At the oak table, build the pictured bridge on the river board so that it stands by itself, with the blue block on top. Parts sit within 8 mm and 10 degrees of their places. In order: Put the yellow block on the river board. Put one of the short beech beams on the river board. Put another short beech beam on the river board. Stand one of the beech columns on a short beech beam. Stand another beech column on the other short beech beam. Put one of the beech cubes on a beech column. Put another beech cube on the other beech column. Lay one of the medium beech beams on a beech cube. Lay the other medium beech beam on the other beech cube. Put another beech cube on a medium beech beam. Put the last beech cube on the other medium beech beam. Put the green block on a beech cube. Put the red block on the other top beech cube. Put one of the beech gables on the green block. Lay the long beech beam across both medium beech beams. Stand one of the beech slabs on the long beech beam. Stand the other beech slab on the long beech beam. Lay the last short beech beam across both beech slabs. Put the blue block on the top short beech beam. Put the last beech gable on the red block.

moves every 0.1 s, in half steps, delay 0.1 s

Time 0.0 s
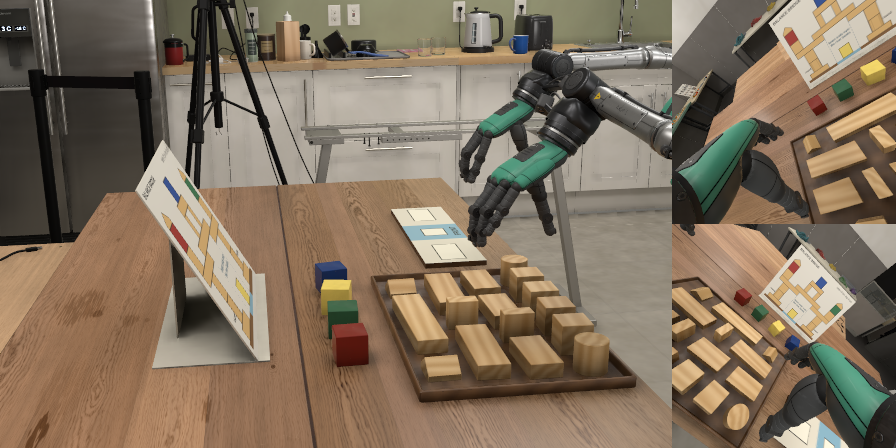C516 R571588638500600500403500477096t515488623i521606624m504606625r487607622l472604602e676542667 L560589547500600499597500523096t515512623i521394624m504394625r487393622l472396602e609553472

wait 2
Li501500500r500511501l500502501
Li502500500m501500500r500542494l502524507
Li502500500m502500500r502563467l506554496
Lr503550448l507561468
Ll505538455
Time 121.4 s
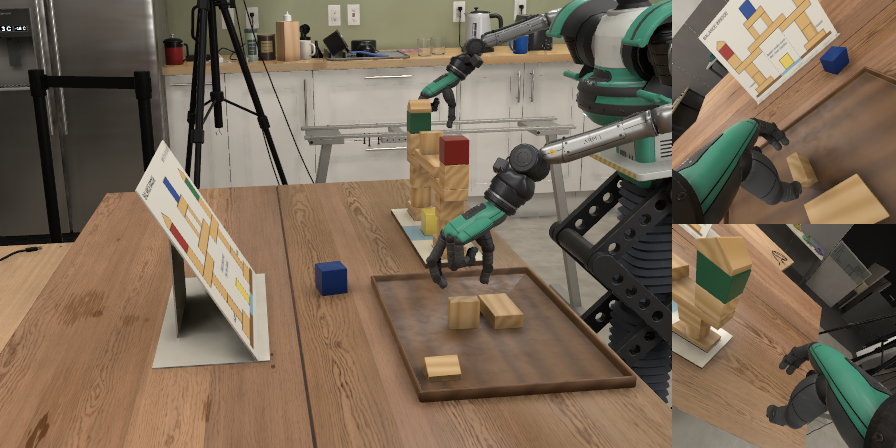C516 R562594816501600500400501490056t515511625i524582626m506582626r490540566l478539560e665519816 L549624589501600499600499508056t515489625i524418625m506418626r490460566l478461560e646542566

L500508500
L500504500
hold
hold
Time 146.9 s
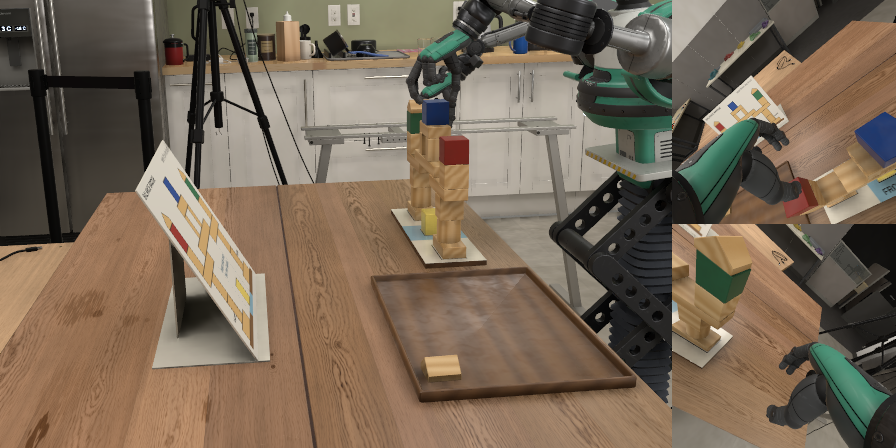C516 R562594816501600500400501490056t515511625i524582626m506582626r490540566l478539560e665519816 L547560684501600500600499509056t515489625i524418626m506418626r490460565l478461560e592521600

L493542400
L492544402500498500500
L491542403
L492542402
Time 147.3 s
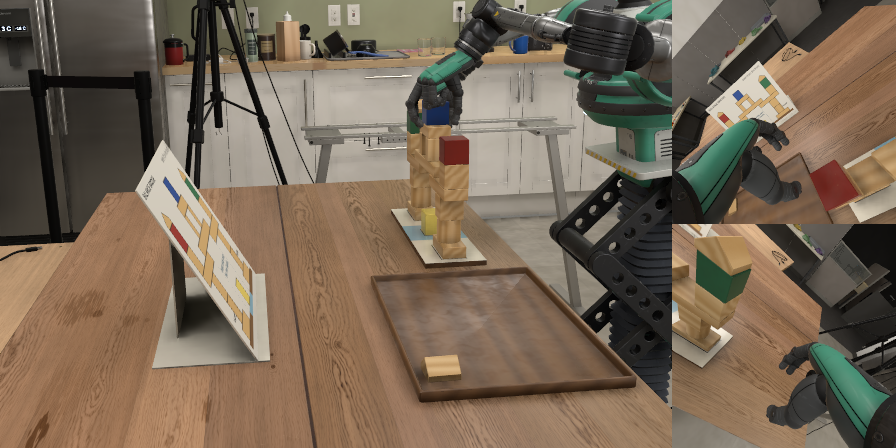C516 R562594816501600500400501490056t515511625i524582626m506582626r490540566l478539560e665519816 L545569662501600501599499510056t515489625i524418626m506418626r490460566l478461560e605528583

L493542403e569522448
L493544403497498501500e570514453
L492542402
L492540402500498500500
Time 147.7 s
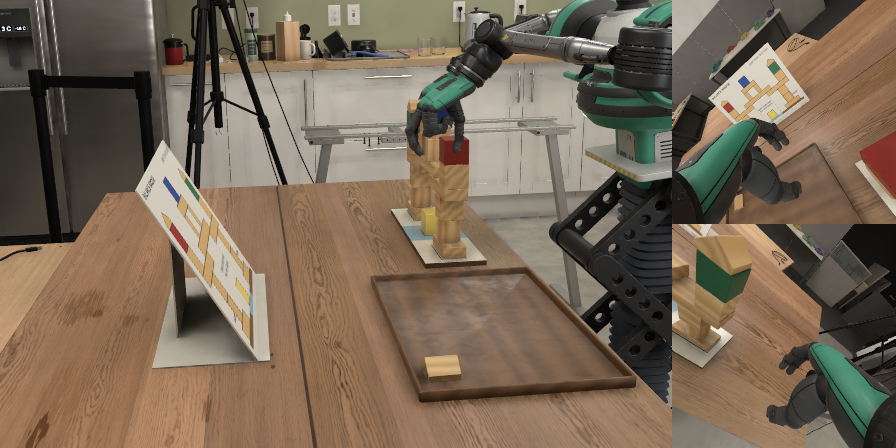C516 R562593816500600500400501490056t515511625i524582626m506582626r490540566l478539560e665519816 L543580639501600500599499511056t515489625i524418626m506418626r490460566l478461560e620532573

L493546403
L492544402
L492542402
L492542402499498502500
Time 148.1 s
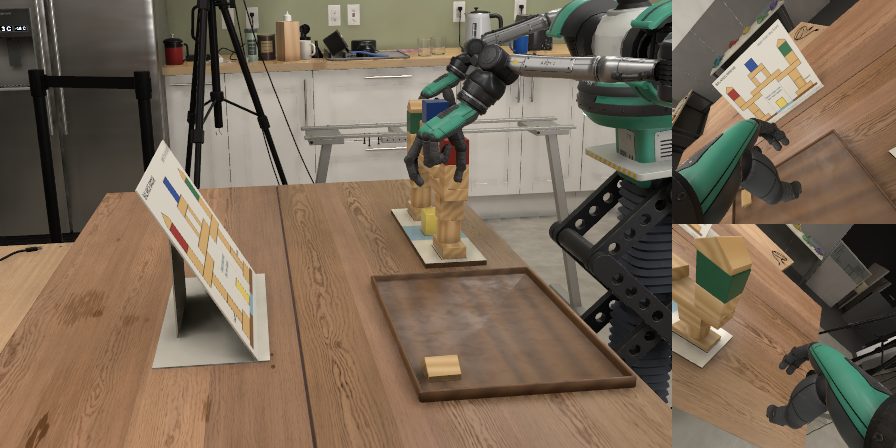C516 R562594816501600500400501490056t515511625i524582626m506582626r490540566l478539560e665519816 L541588620501600500599499511056t515489625i524418626m506418626r490460566l478461560e633536568

L493542403
L493542403
L492544402
L491544403500498500500
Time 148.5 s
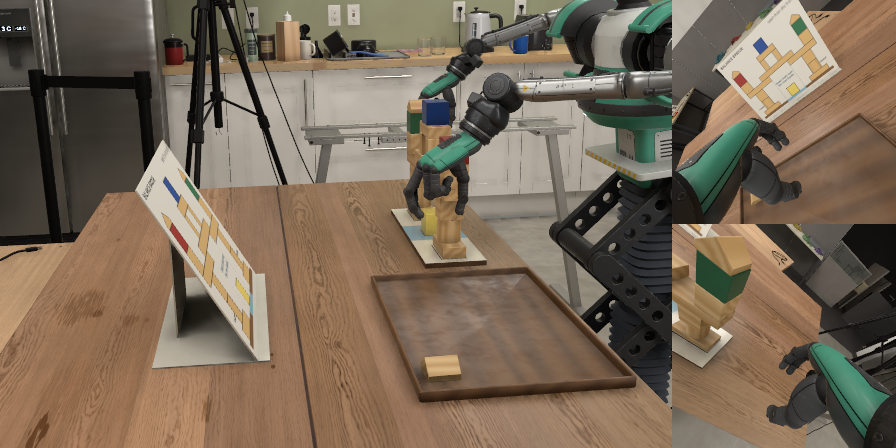C516 R562594816501600500400501490056t515511625i524582626m506582626r490540566l478539560e665519816 L539599596501600500599499512056t515489625i524418626m506418626r490460566l478461560e641538566

L492542402
L493542403
L493542403
L491542403e490502501
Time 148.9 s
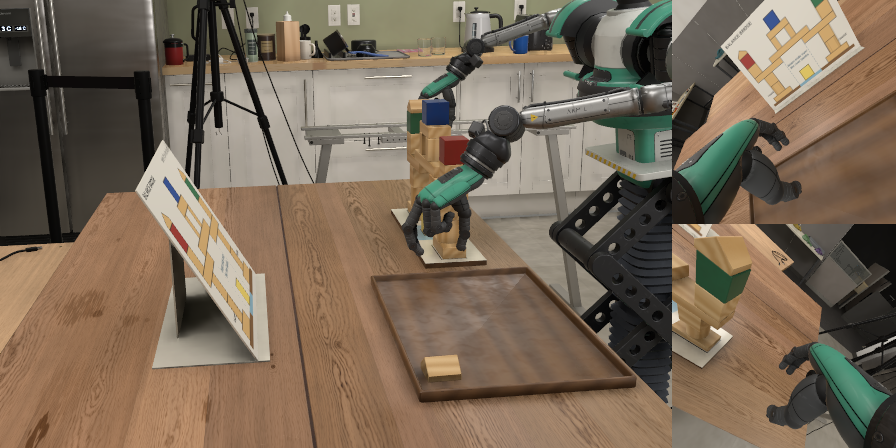C516 R562594816501600500400501490056t515511625i524582626m506582626r490540566l478539560e665519816 L537609575502600500599498512056t515489625i524418626m506418626r490460566l478461560e642539566

L491544403e482502503
L491544403
L493548407
L493550414
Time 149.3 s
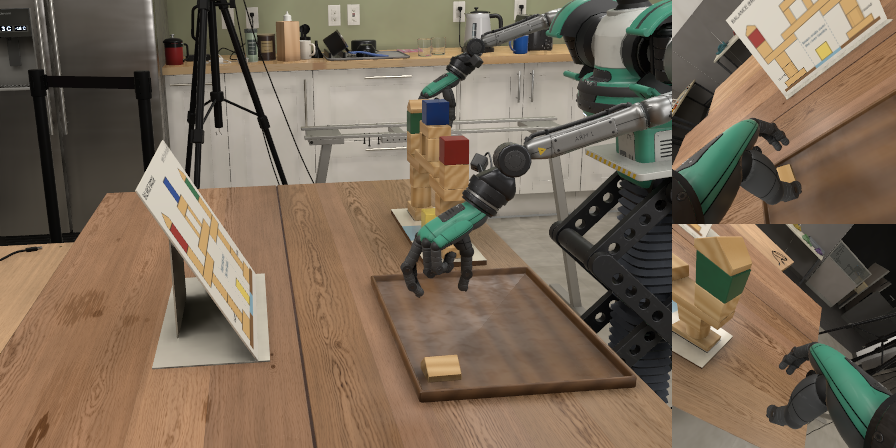C516 R562594816501600500400501490056t515511625i524582626m506582626r490540566l478539560e665519816 L535617557502600501599498512056t515489625i524418626m506418626r490460566l478461560e637541567

L495550434
L497546458
L498532480
L499518495
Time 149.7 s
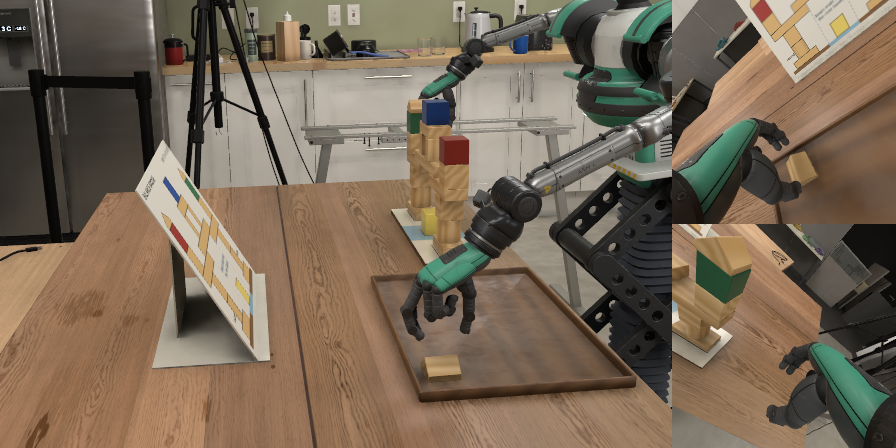C516 R562594816501600501400501490056t515511625i524582626m506582626r490540566l478539560e665519816 L534628544502600501599498512056t515489625i524418626m506418626r490460566l478461560e631546569

L500508500
L501504503
hold
L500502500
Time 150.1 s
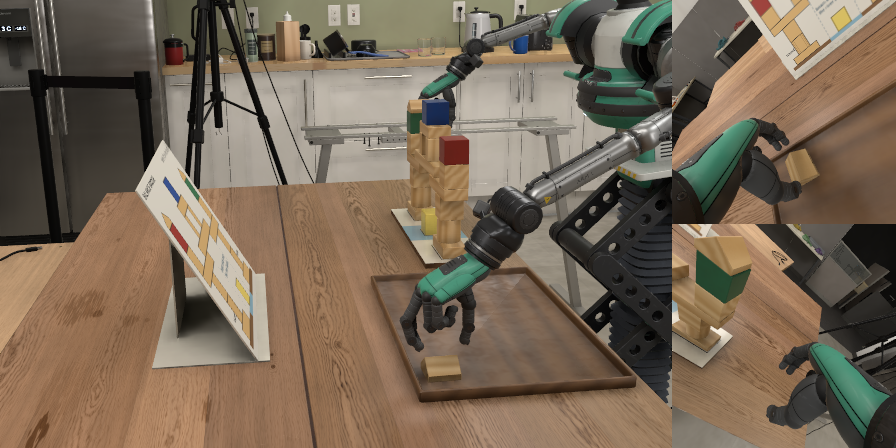C516 R562594816501600500400501490056t515511625i524582626m506582626r490540566l478539560e665519816 L534629544501600500599499512056t515489625i524418626m506418626r490460566l478461560e630546569

hold
hold
hold
L502510501499498502500
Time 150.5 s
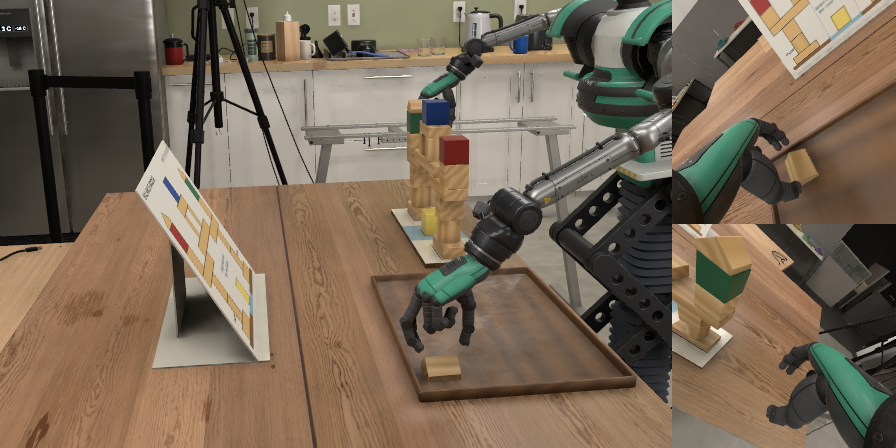C516 R562594816501600500400501490056t515511625i524582626m506582626r490540566l478539560e665519816 L534630544501600500599499512056t515489625i524418626m506418626r490460566l478461560e630547570

L503524499
L503534499
L500532500t500498500i500502500m500503500
L500524500t500496500i500505500m500505500
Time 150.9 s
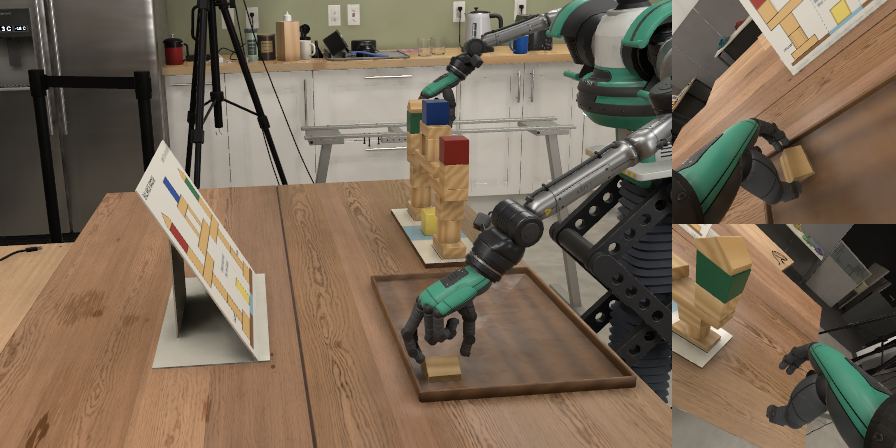C516 R562594816501600500400501490056t515511625i524582626m506582626r490540566l478539560e665519816 L534636544501600500599499513055t515488625i524418626m506418626r490460566l478461560e629549571

L500514500t500496500m500505500
Lt500496500i500506500m500506500
Lt500501500i500506500m500501500
Lt500497499i499502499m500502499
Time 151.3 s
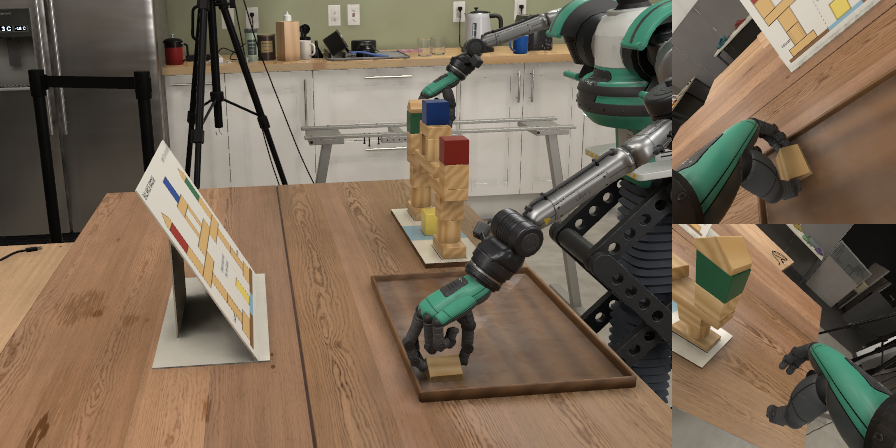C516 R562594816501600500400501490056t515511625i524582626m506582626r490540566l478539560e665519816 L534638544500600500599500513048t515487625i524424626m506423626r490460566l478461560e628550571

L500498500t501491499i499503499m500503499r500500498l501500498
L500484500t501484498i499504499m500506498r500500497
L500466504i500506499r500500497l501500497
L504442521t501485498i500508499m500508498r500500497
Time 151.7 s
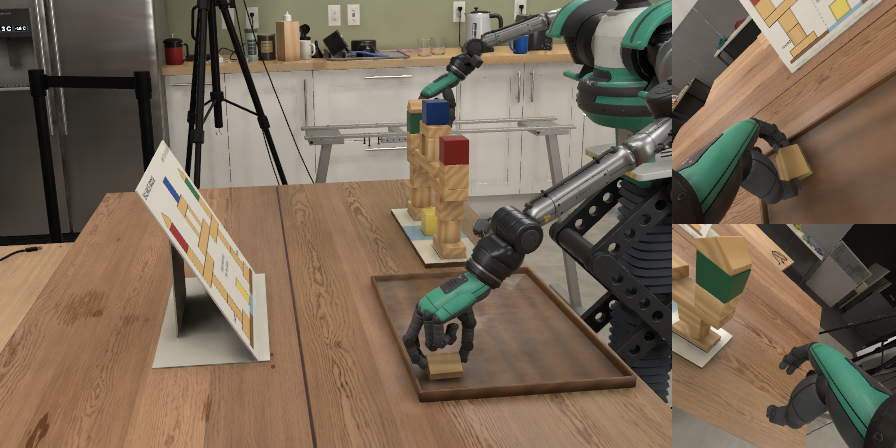C516 R562594816501600501400501490056t515511625i524582626m506582626r490540566l478539560e665519816 L534633545501600500599500513046t515485624i524424625m506424625r490460563l479461557e630548570

L507426542r500500497l501500497
L511424563r500500497
L513430580r500500497l500500498
L513438592i499507499r500499497l500500498
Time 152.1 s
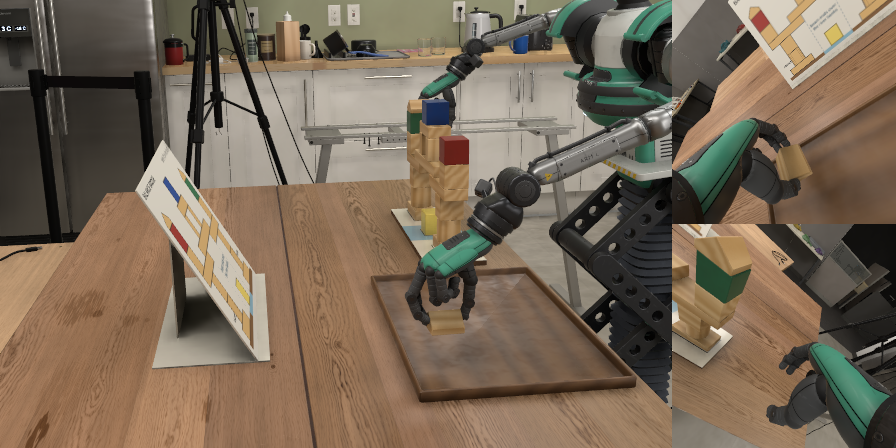C516 R562594816501600500400501490056t515511625i524582626m506582626r490540566l478539560e665519816 L536619557500600499599500514046t515485624i524424625m507424625r490460560l479461554e639541567

L514444597
L515450600r500499498l500499498
L516452601501502498500
L516452601
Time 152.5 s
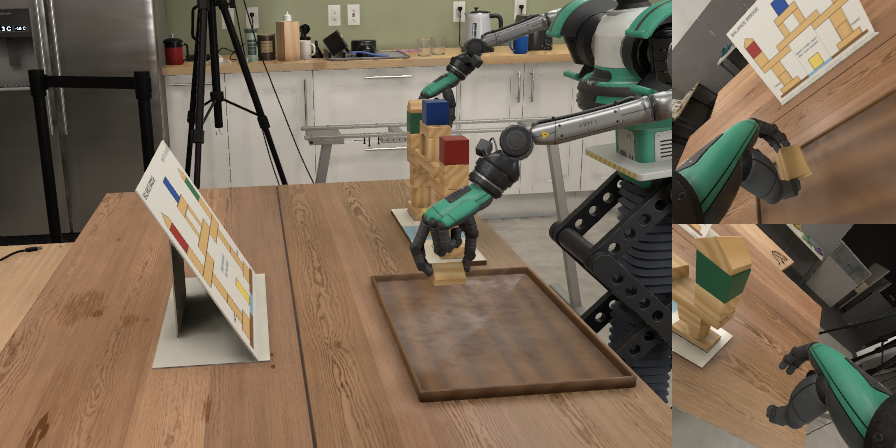C516 R562594816501600500400501490056t515511625i524582626m506582626r490540566l478539560e665519816 L540608578500600499599500513046t515485624i524424625m507424625r490459557l479460552e645539566

L515450600r499499499l500499499
L515452600
L515452600501502498500e481488500
L515452600r500498499l500499499
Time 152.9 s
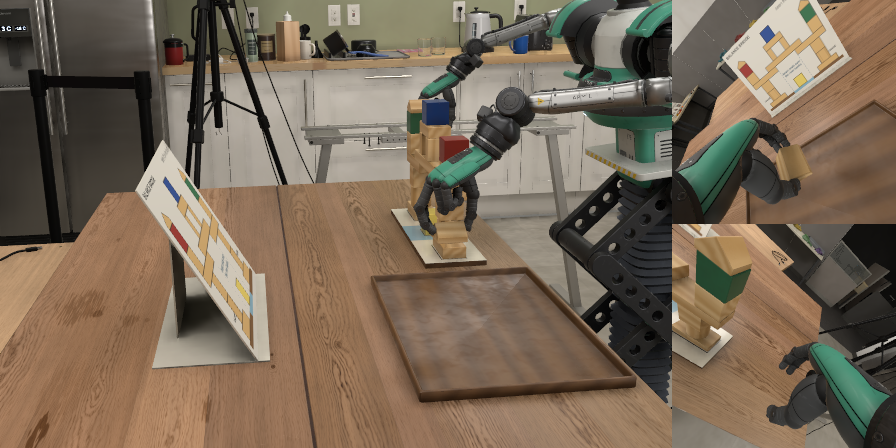C516 R562594816501600501400501490056t515511625i524582626m506582626r490540566l478539560e665519816 L543597599500600499599500513046t515485624i524424625m507424625r490458556l478459551e645537566

L515450600500502500500
L516454601
L515452600
L515452600501502498500
